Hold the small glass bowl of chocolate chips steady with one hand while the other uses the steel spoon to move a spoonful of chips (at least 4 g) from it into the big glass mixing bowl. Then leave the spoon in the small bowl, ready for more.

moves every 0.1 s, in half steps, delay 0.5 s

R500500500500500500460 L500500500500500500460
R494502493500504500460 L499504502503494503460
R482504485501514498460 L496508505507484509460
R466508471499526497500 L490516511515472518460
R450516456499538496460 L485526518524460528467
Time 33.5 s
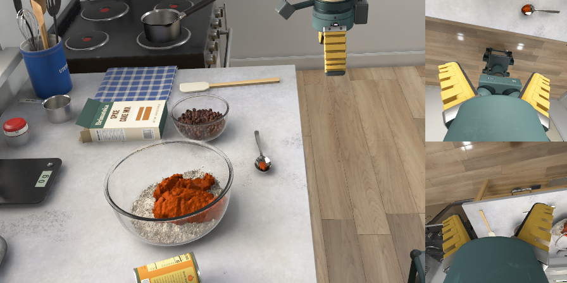C534 R571631579500600500493500400087e654569570 L545614475500600500507500600087e620571437

R433526444498550493464 L482532521534456534500
R419534430496562494500 L481536523541456539500
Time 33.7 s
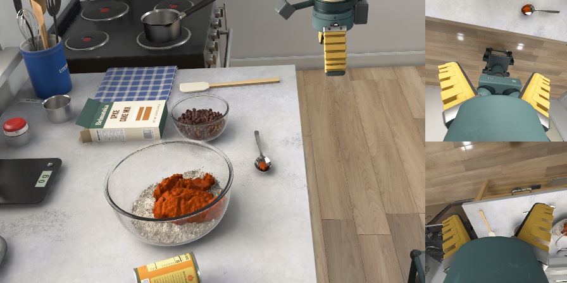C534 R571631579500600500492500400087e654569570 L545614476500600500507500600086e620571437

R414542426496566494500 L477540523544466542500
R414552426496566494500 L477542528547478547500
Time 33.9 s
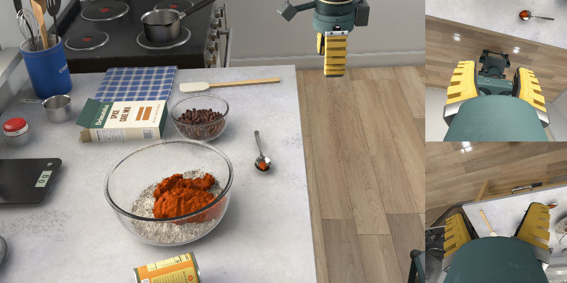C534 R569631577501600500485500401074e652569570 L545615476495600504499496600050e621571436

R419558430495562496500 L477540528544488548500
R424562434494558498500 L480538527541496551500
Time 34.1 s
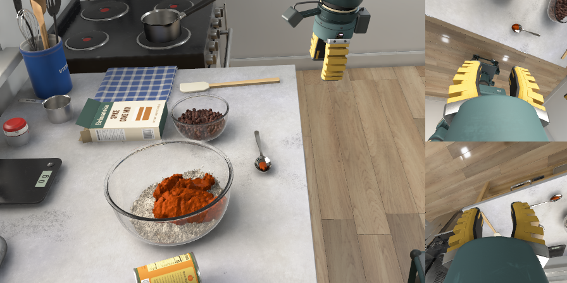C534 R563634571503600499469500405049e647570569 L543618479482598512484485598048e625570434

R430564440494552498500 L481536523536500554500
R435570444494548498500 L481536523534500553500
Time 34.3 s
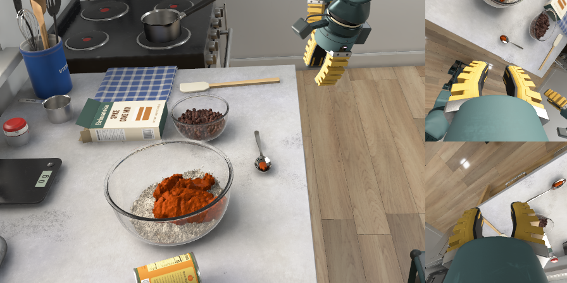C534 R553638563505600497447500415047e637572568 L540622481465591523473467590028e630568431

R436574447496544501500 L481536523535500551500
R441578453496540501500 L477542528535500549500
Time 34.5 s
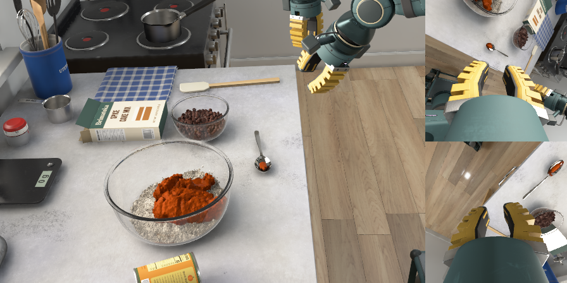C534 R544644555507600494428500430028e626576565 L538627484449579534475448581028e633568428

R446580455496536501500 L473550533535500549500
R452580461496530501500 L472552535540492530500
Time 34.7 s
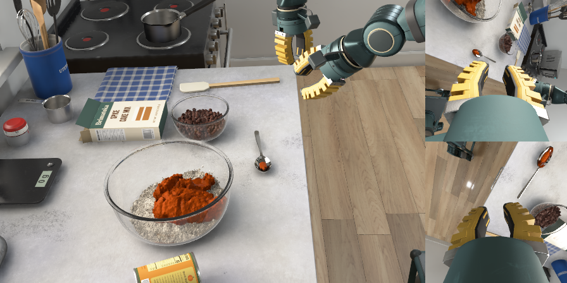C534 R536650549506599491415500447028e617580561 L535631487435562544485433573028e635568426

R460580468496524501500 L476550532553484500500e406556525
R471576474497518501500 L480540525560482482500e428548516
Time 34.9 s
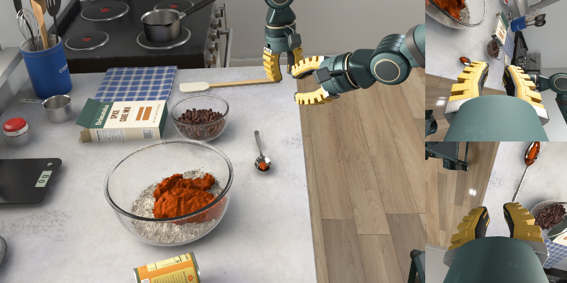C534 R529658542506599488407501462028e609585558 L533635489425542550499423564028e632569426

R477574481499514502500 L485532518560482475500
R484562486499510502500 L488522515551486478500
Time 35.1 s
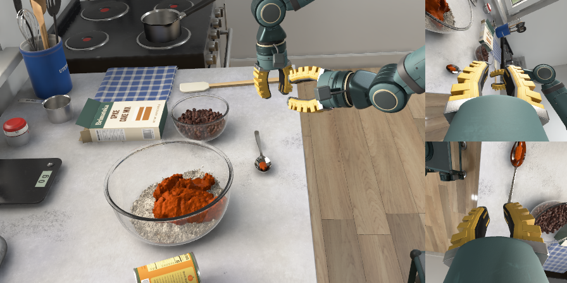C534 R523667537504599486403501476028e602590554 L531640493419521554514416553028e624571428

R490546492497506501500 L492514510536490483500
R495524496 L497506503521494490500
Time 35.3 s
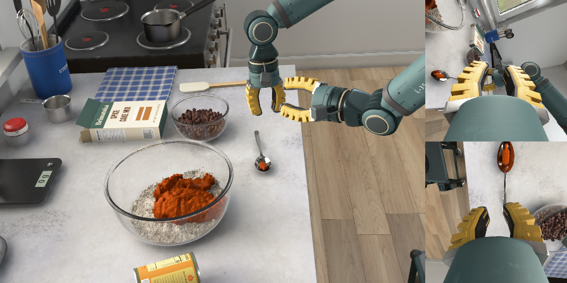C534 R518676533503599484401501487028e596596551 L528645496416506553518410539028e612577432

L499502502
hold
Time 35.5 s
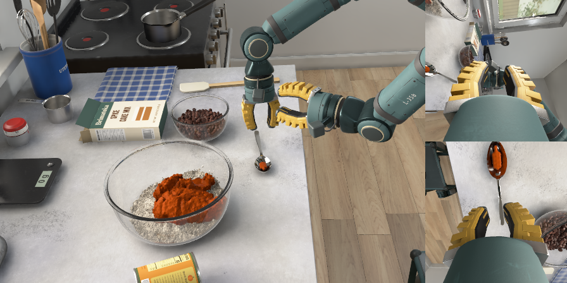C534 R515684530502599483400501493028e592601549 L526649498412501548508402518028e604582434

R500500500
hold
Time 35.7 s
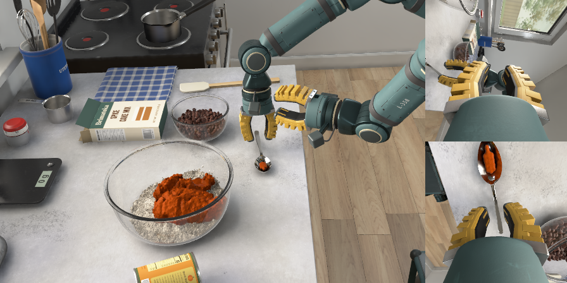C534 R513691529501599483400500496028e589605547 L524652500410500544500400500028e599585435

R501504498
R501508498
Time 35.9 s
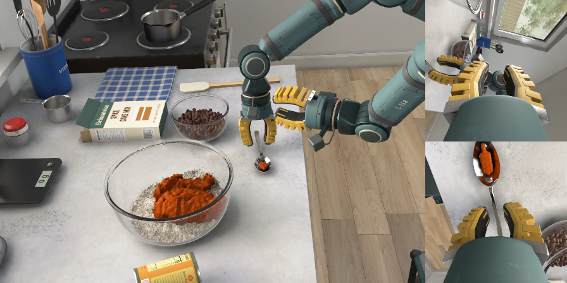C534 R513692528501598482400500497028e588607547 L524652500409500542497400494028e598587435

R503510497
R503510497500498500500
R501510498
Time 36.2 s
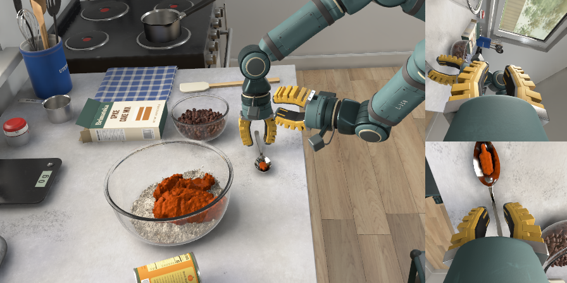C534 R513692528500598482400500497028e588607547 L524652500409500542497400494028e598587435

R501510498
R503510499
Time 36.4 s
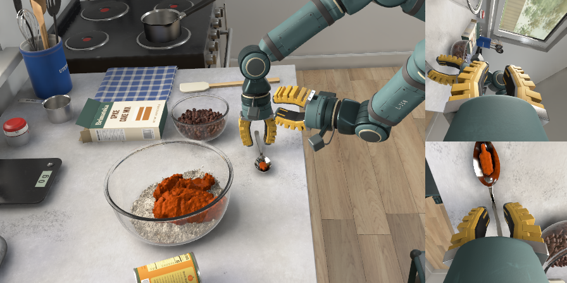C534 R513693528500598482400500497028e588607547 L524652500409500542497400494028e598587435

R503512497
R501512498
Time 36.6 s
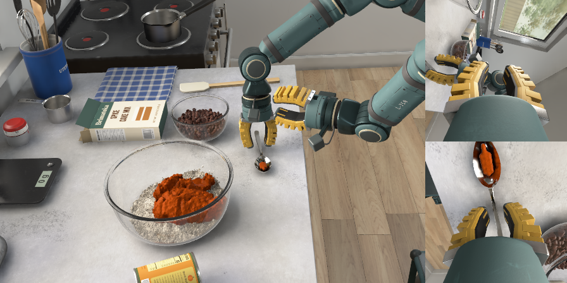C534 R513694528501598482400500497028e588608547 L524652500409500542497400495028e598587435

R500510500
R500500500
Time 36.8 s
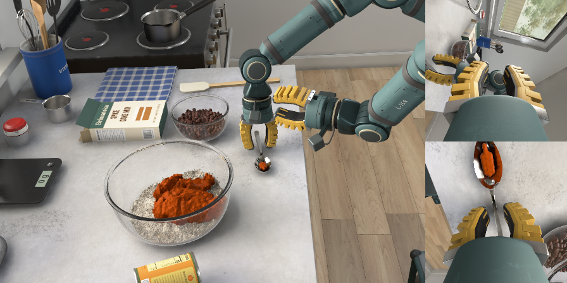C534 R513695528501598482400500496028e587608547 L524652500409500542497400495028e598587435

hold
hold
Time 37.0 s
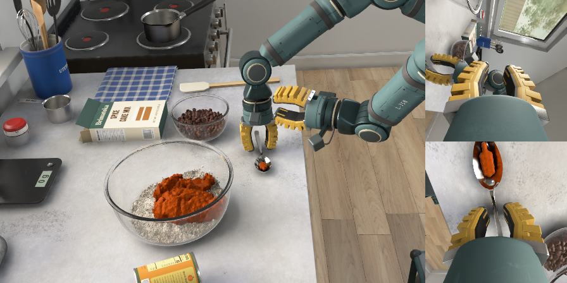C534 R514696527501598482400500496028e587608547 L524652500409500542497400495028e598587435

hold
hold
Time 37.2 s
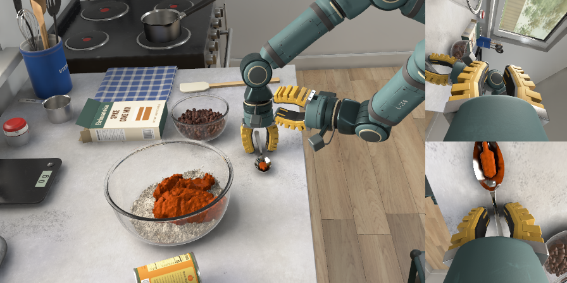C534 R514697527501598482400500496028e587609547 L524652500409500542497400495028e598587435

hold
hold
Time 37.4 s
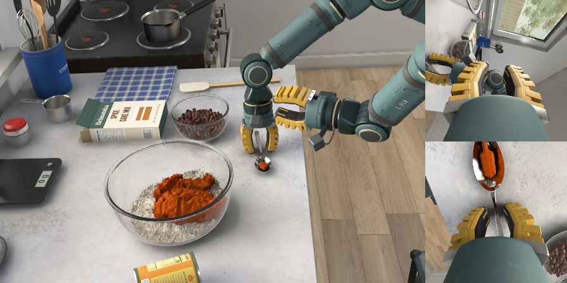C534 R514697527501598482400500496028e587609547 L524652500409500542497400495028e598587435

R497498501502498501500
hold
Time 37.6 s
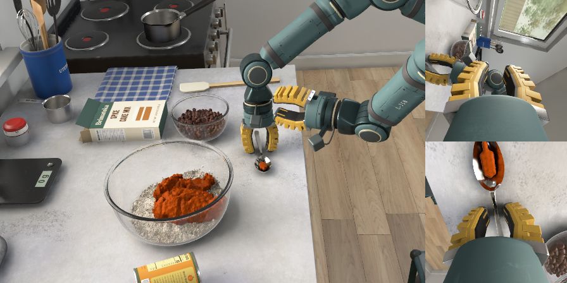C534 R514697527501598482400500496028e587609547 L524652500409500542497400495028e598587435

R498502499
R500504500500500500472
hold
R500502500
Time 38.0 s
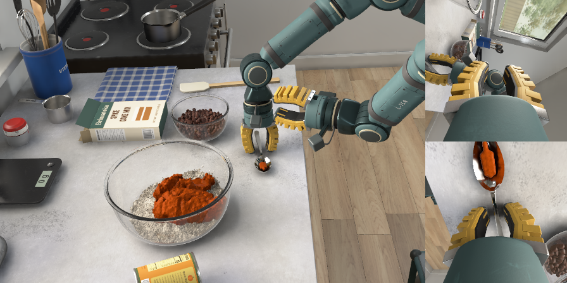C534 R514697527501598482400500496028e587609547 L524652500409500542497400495028e598587435

hold
hold
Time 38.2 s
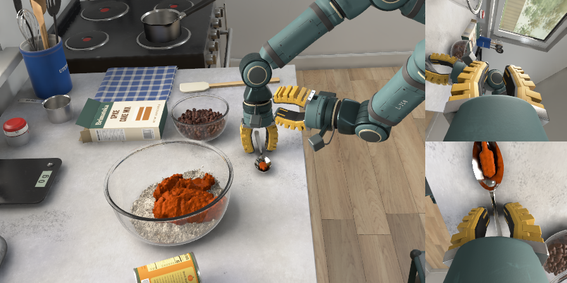C534 R514697527501599483400500495028e587609546 L524652500409500542497400495028e598587435

hold
R500502500
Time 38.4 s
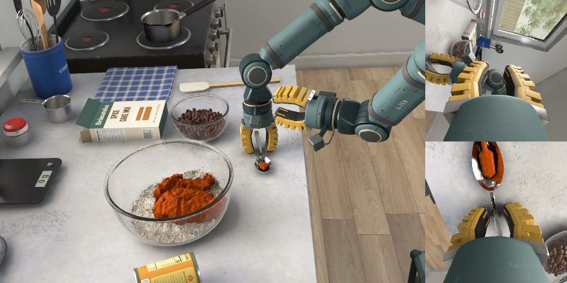C534 R514697527501599483400500495027e587609546 L524652500409500542497400495028e598587435

R500492500
R500478500501498498500
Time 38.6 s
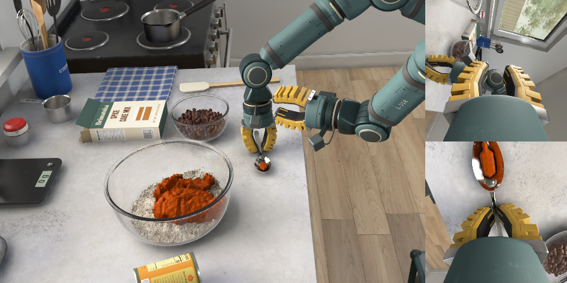C534 R514697527501599483400500495006e587609546 L524652500409500542497400495028e598587435

R500458500500496500500
R500442500500496500500
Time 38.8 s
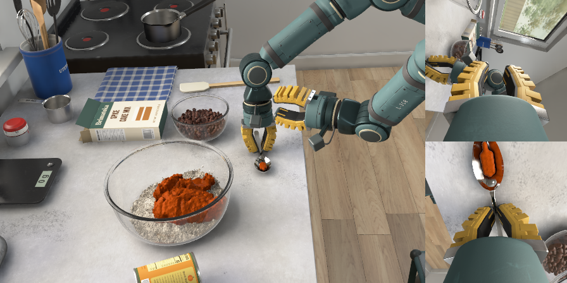C534 R514697527500599483400500495005e587609546 L524652500409500542497400495028e598587435

R500436500500494500500
R500440500500492500500
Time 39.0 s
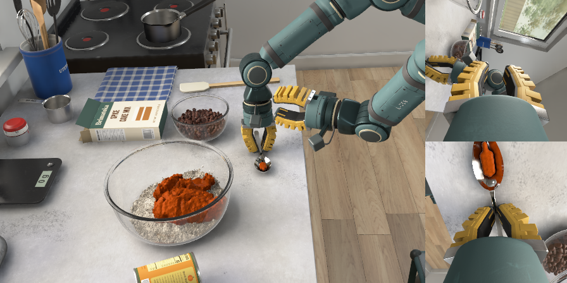C534 R514697527501599483400500495005e587609546 L524652500409500542497400495028e598587435

R497446501500480500500
R495456502501466498500
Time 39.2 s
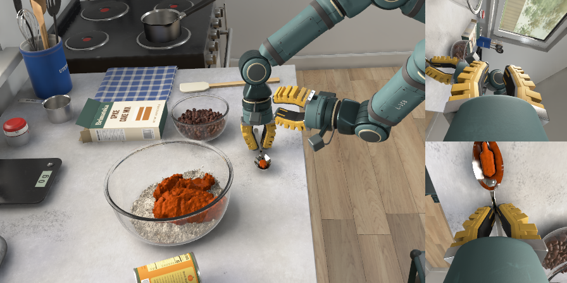C534 R514694527501599483400500494005e587608546 L524652500409500542497400495028e598587435

R494474504501454498500
R494484504500442500500
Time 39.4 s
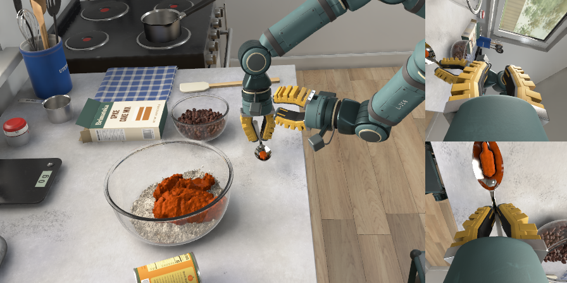C534 R514687527501599483400500492005e589605546 L524652500409500542497400495028e598587435

R494490504498436499500
R496492505500434500500
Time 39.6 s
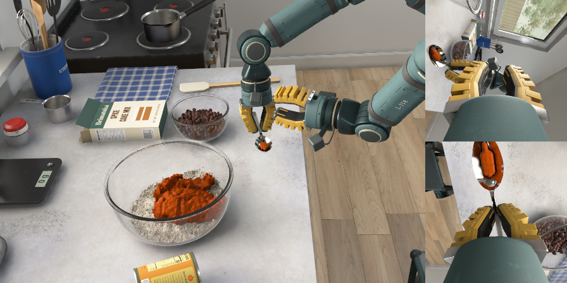C534 R513681527502599483401500488005e591603546 L524652500409500542497400495028e598587435

R496494505500436500500
R496496505500436500500
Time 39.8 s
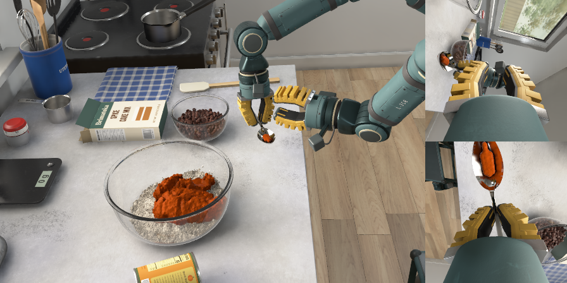C534 R513676528505599484404500473005e591603547 L524652500409500542497400495028e598587435

R496496505501436498500
R494498504501436498500
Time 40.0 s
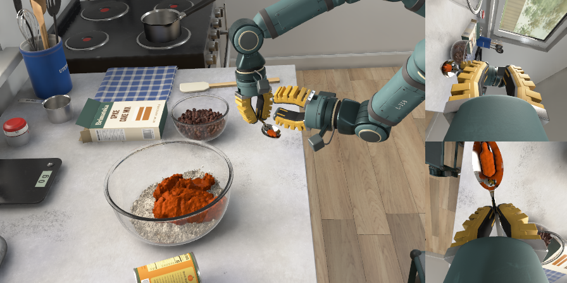C534 R512675528508599486412500452005e590604547 L524652500409500542497400495028e598587435

R494498504500436500500
R497498503500436500500
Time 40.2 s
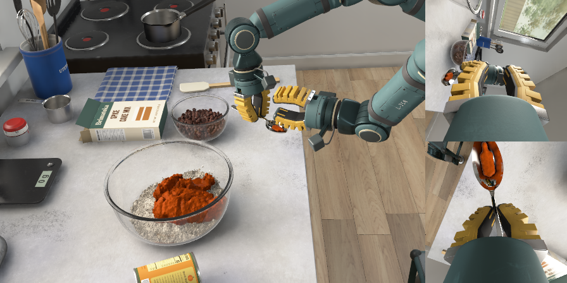C534 R512674529512599488427500432005e588607547 L524652500409500542497400495028e598587435

R496498505500436500500
R495498502500434500500 L500502500
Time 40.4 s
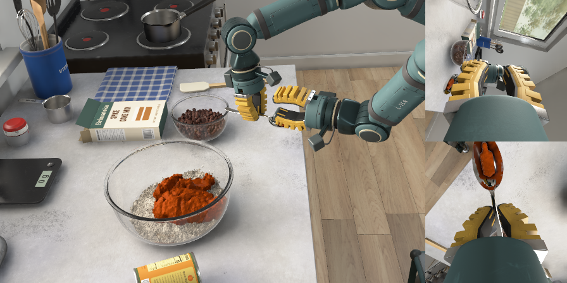C534 R511674529514599491446500416005e587609547 L524652500409500542497400495028e598587435

R497500503500436500500 L500512506
R496498505500436500500 L498526512
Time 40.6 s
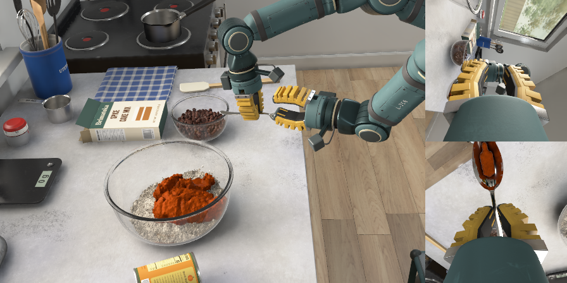C534 R511673530517598495468501405005e585612546 L524652500409500542497400495028e598587435

R494498504500438500500 L492544521
R494500504500436500500 L487562529
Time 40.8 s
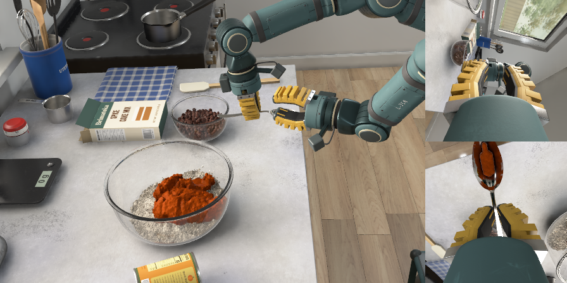C534 R510673530517598499492500400005e585613545 L524652500409500542497400495028e598587435

R494502504501436498500 L474570537
R496498505501436498500 L461572543
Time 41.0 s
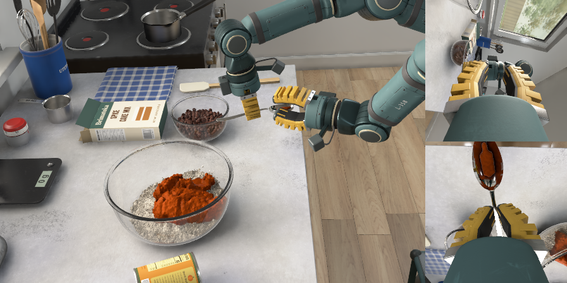C534 R510673530517598503517500401005e584614544 L524653501409500542497400495028e598587435

R497500503500444500500 L455558541
R497500503500452500500 L455544535
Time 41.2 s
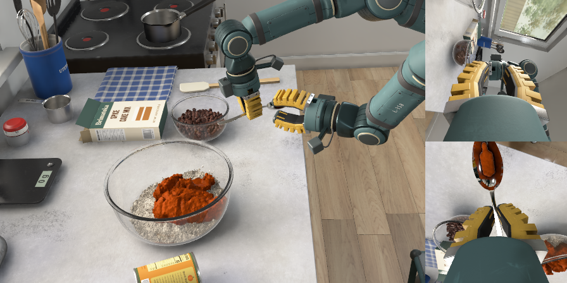C534 R509673531516598507540500408005e584614544 L524656502409500542497400494028e596589436

R497498501500466500500 L462526522
R500498500500478500500 L472514513
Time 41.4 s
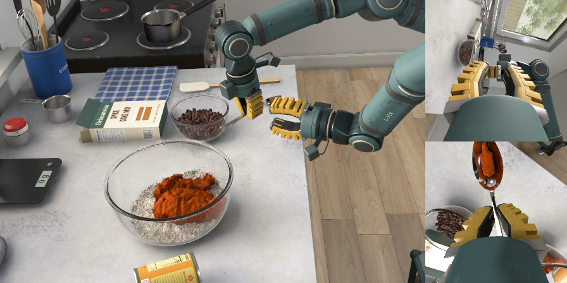C534 R509673532514598511561500421005e584614544 L522664506409500542497400495028e591594439

R500498500500488500500 L485504505
hold
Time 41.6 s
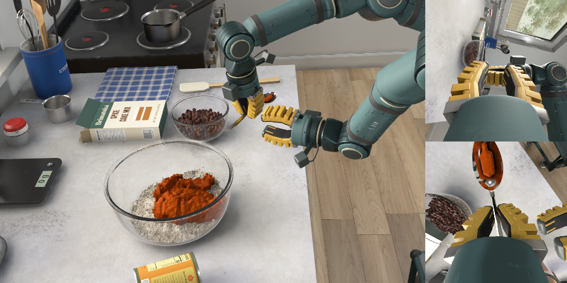C534 R508673532511598514578500437005e584614544 L517671511409500542497400495028e585601444

R500500500
L498500499
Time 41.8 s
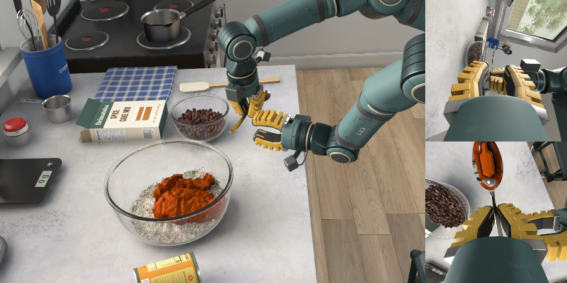C534 R508673532509598516587500451005e585613545 L512675514409500542497400495028e581607447

hold
hold
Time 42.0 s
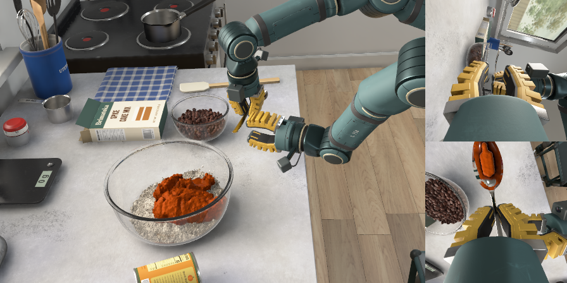C534 R508673532508598516590500457005e585612545 L510676515409500542497400495028e579610449

R500500500 L492500504
L485500507
L477500511
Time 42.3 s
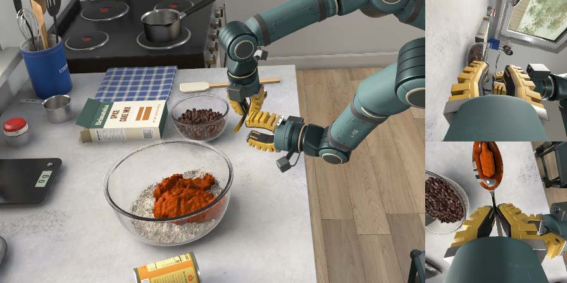C534 R508673532508598516591500458005e585612545 L509676515409500542497400495028e579610449

L474498512
L477498511500498500500
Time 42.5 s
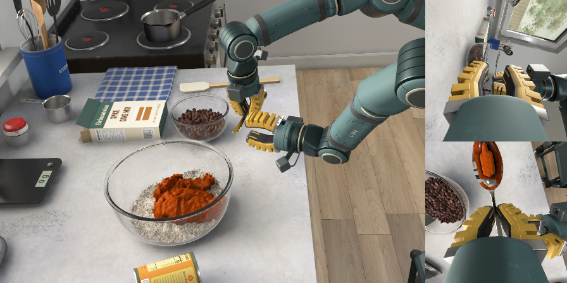C534 R508673532508598516591500458005e585612545 L509676515409500542497400495028e579610449

L482500508
L489500507
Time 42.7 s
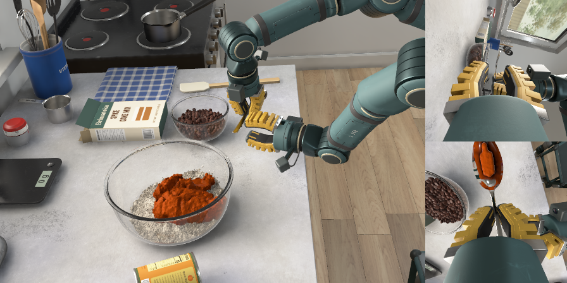C534 R508673532508598516591500458005e585612545 L509676516409500542497400495028e579610449

L497500501497500501500
hold
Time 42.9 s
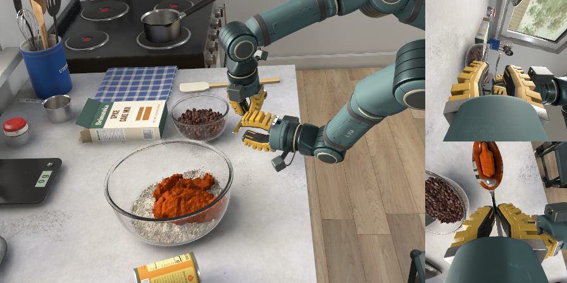C534 R508673532508598516591500458005e585612545 L506676517409500542497400495028e579611450

L500500500500500500472
hold
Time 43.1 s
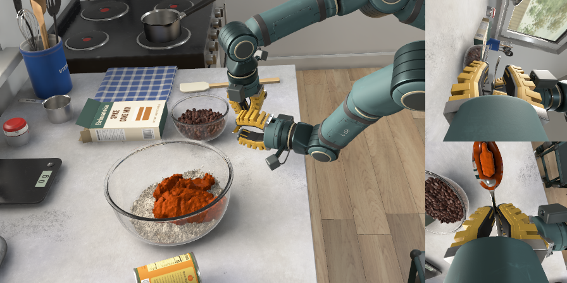C534 R508673532508598516591500458005e585612545 L503676518409500542497400494028e578612451

hold
hold
